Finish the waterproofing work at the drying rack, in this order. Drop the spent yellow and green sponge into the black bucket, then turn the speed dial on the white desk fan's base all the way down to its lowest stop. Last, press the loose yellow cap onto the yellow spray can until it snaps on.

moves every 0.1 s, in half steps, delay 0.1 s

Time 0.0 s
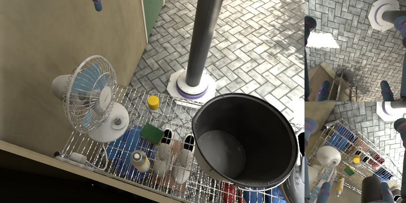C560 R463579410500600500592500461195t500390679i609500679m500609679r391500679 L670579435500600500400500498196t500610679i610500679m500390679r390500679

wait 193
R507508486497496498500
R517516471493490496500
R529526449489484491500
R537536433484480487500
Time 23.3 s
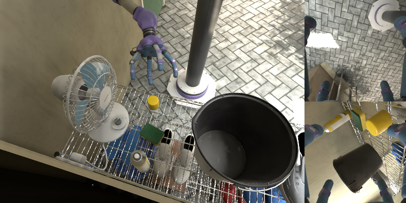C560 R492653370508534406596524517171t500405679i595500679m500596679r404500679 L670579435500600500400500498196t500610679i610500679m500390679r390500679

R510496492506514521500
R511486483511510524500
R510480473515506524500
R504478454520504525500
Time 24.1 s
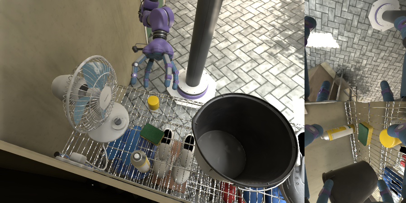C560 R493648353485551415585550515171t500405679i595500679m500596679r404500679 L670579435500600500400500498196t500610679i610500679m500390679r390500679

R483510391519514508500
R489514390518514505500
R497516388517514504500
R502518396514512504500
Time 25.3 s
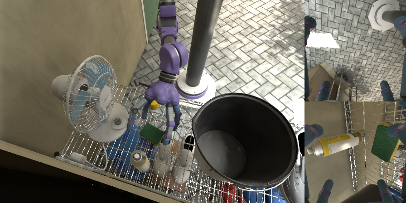C560 R491656311470567432584553515171t500405679i595500679m500596679r404500679 L670579435500600500400500498196t500610679i610500679m500390679r390500679

hold
hold
R497500501
hold
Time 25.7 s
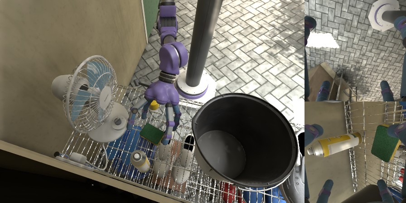C560 R490656311470567432584553515171t500405679i595500679m500596679r404500679 L670579435500600500400500498196t500610679i610500679m500390679r390500679

hold
hold
hold
hold
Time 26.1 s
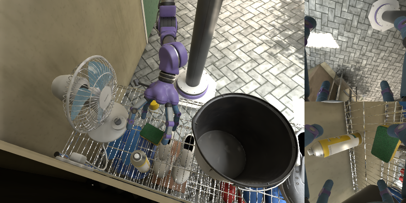C560 R490656311470567432584553515171t500405679i595500679m500596679r404500679 L670579435500600500400500498196t500610679i610500679m500390679r390500679

hold
hold
hold
hold
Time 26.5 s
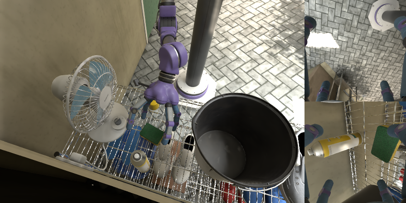C560 R490656311470567432584553515171t500405679i595500679m500596679r404500679 L670579435500600500400500498196t500610679i610500679m500390679r390500679

hold
hold
hold
hold
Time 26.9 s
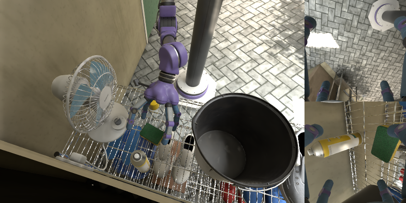C560 R490656311470567432584553515171t500405679i595500679m500596679r404500679 L670579435500600500400500498196t500610679i610500679m500390679r390500679

hold
hold
hold
hold
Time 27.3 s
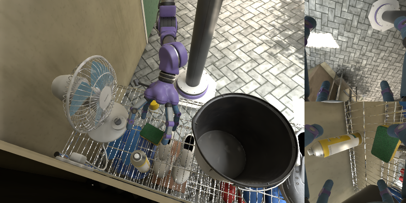C560 R490656311470567432584553515171t500405679i595500679m500596679r404500679 L670579435500600500400500498196t500610679i610500679m500390679r390500679

hold
hold
hold
hold
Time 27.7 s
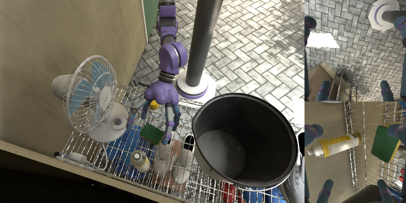C560 R490656311470567432584553515171t500405679i595500679m500596679r404500679 L670579435500600500400500498196t500610679i610500679m500390679r390500679

hold
hold
hold
hold
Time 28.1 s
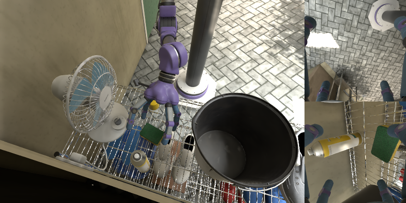C560 R490656311470567432584553515171t500405679i595500679m500596679r404500679 L670579435500600500400500498196t500610679i610500679m500390679r390500679

hold
hold
hold
hold
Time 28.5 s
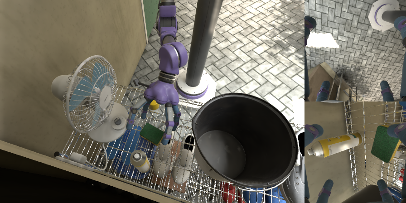C560 R490656311470567432584553515171t500405679i595500679m500596679r404500679 L670579435500600500400500498196t500610679i610500679m500390679r390500679

hold
hold
hold
hold
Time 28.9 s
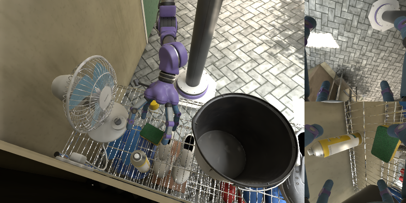C560 R490656311470567432584553515171t500405679i595500679m500596679r404500679 L670579435500600500400500498196t500610679i610500679m500390679r390500679

hold
hold
hold
hold
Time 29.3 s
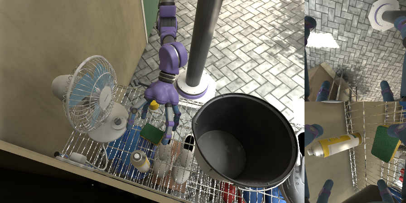C560 R490656311470567432584553515171t500405679i595500679m500596679r404500679 L670579435500600500400500498196t500610679i610500679m500390679r390500679

hold
hold
hold
hold
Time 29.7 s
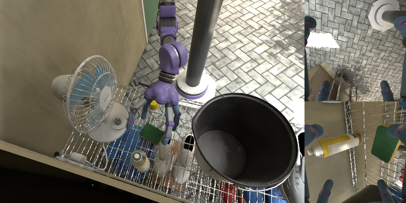C560 R490656311470567432584553515171t500405679i595500679m500596679r404500679 L670579435500600500400500498196t500610679i610500679m500390679r390500679

hold
hold
hold
R499504497
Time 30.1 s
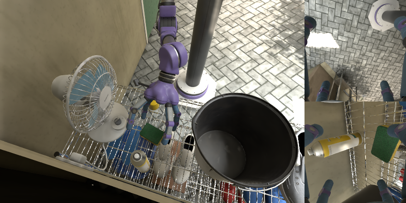C560 R490656311470567432584553515171t500405679i595500679m500596679r404500679 L670579435500600500400500498196t500610679i610500679m500390679r390500679

R492518490
R482536483
R476550479
R475554476
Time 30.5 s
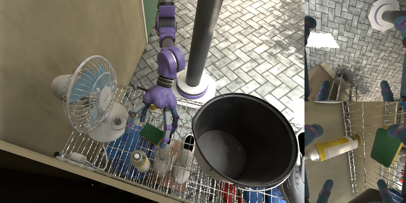C560 R488661308470567432584553515171t500405679i595500679m500596679r404500679 L670579435500600500400500498196t500610679i610500679m500390679r390500679

R478548478
R482540483t500502500i499500500m500499500r501500500
R489528491t500504500i493500501m500494501r506500501
R495520497t500505500i495500500m500495500r505500500
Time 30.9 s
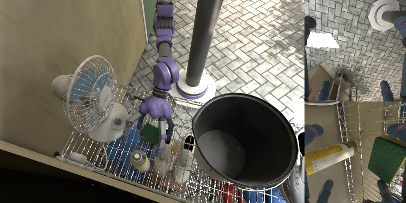C560 R483670304470567432584553515170t500406679i595500679m500595679r405500679 L670579435500600500400500498196t500610679i610500679m500390679r390500679

R500512500i495500500m500495500r505500500
R501506503t500508500i496500500m500496500r504500500
R502504504i495500500m500496500r504500500
R502506504t500506500i495500500m500491500r509500500
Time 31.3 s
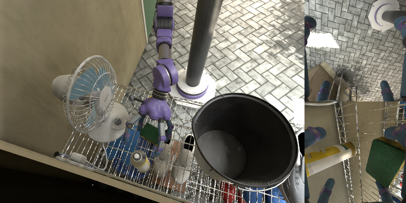C560 R483673304470567432584553515156t500413679i588500679m500589679r411500679 L670579435500600500400500498196t500610679i610500679m500390679r390500679

R502506504t500505500i495500500m500496500r504500500
R502504504t500507500i495500500m500491500r509500500
R501504506t500507500i495500500m500496500r504500500
R502506504t500506500i490500500m500490500r510500500
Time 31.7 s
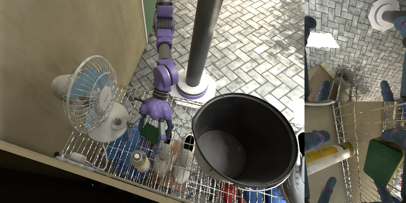C560 R484674305470567432584553515138t500422679i582500679m500580679r420500679 L670579435500600500400500498196t500610679i610500679m500390679r390500679

R502506504t500506500i495500500m500495500r505500500
R502504504t500506500i490500500m500490500r509500500
R502504504t500505500i495501500m501495500r505500500
R502504504i495501500m501495500r505500500
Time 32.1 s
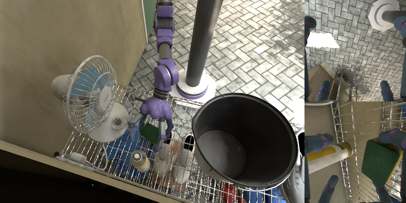C560 R484675306470567432584553515124t500429679i574499679m499573679r429500679 L670579435500600500400500498196t500610679i610500679m500390679r390500679

Rt500503500i495501500m501495500r503500500
R501496503t500502500
R504486505i495501500
R509476508t500502500i498502500m501498500r503500500
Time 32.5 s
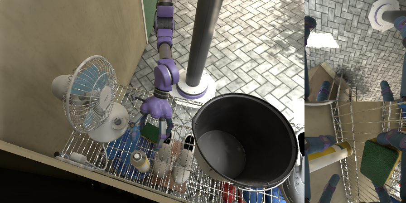C560 R484674307470567432584553515120t500432679i572498679m499572679r431500679 L670579435500600500400500498196t500610679i610500679m500390679r390500679

R511466512t500505499i492502499m501492499r508500499
R513462513t500502500i497502500m502497500r502500500
R512466510t500498500i496502500m502497500r498500500
R507476507i497502500
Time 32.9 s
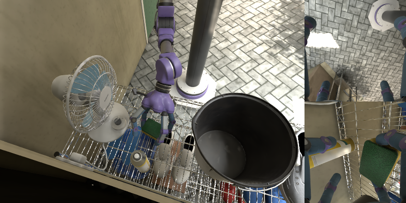C560 R487667309470567432584553515115t500435679i571498679m498570679r436500679 L670579435500600500400500498196t500610679i610500679m500390679r390500679

R502488504i496503500m503497500
Ri495503500m503496500
hold
Ri495503500
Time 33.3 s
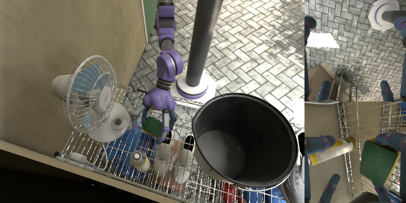C560 R487665310470567432584553515118t500432679i570499679m499570679r432500679 L670579435500600500400500498196t500610679i610500679m500390679r390500679

Rm503495499
Ri495504500
R501500498
hold
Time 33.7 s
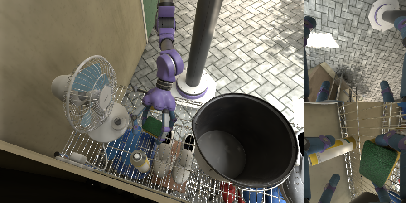C560 R488665310470567432584553515117t500432679i568500679m499568679r432500679 L670579435500600500400500498196t500610679i610500679m500390679r390500679

Ri496503499m503496500
Ri496503499
hold
Rm503496500
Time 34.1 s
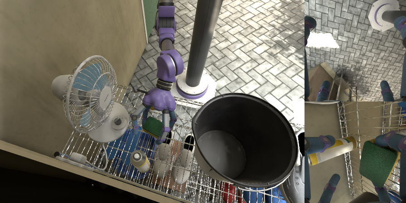C560 R488665310470567432584553515117t500432679i568500679m500569679r432500679 L670579435500600500400500498196t500610679i610500679m500390679r390500679

hold
hold
Rm503495500
hold
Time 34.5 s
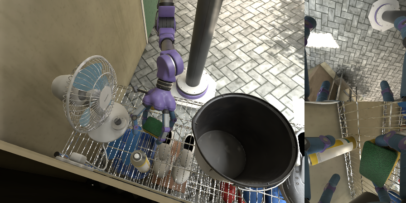C560 R488665310470567432584553515117t500432679i568500679m500569679r432500679 L670579435500600500400500498196t500610679i610500679m500390679r390500679

hold
Ri497504500
hold
hold
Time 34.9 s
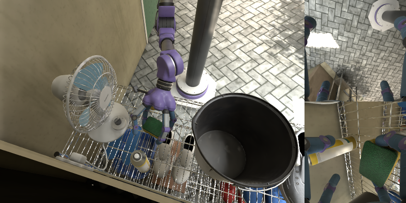C560 R488665310470567432584553515116t500432679i568500679m500568679r432500679 L670579435500600500400500498196t500610679i610500679m500390679r390500679

hold
hold
hold
Ri496502499
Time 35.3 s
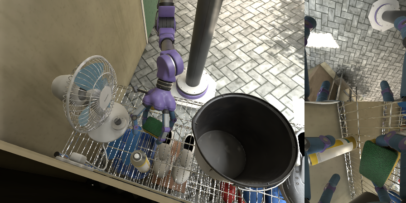C560 R488665310470567432584553515116t500432679i569501679m500568679r432500679 L670579435500600500400500498196t500610679i610500679m500390679r390500679

hold
Rm504496499
Ri496502500
hold
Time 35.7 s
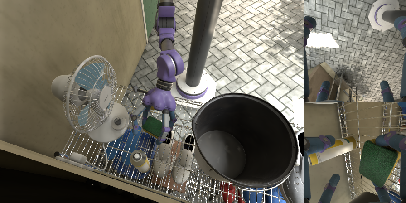C560 R488665310470567432584553515116t500432679i568500678m500568679r432500679 L670579435500600500400500498196t500610679i610500679m500390679r390500679

Rm503497500
Rm502497500
hold
hold
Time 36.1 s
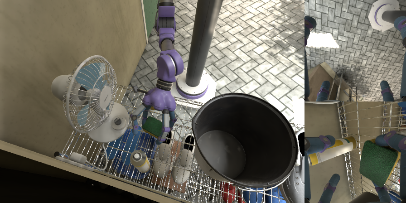C560 R488665310470567432584553515116t500432679i568500679m501568679r432500679 L670579435500600500400500498196t500610679i610500679m500390679r390500679

hold
hold
Rm502497500
Ri495503500
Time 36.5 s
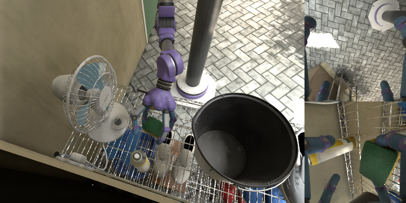C560 R488665310470567432584553515116t500432679i568500679m501568679r432500679 L670579435500600500400500498196t500610679i610500679m500390679r390500679

Rm501496500
hold
hold
hold
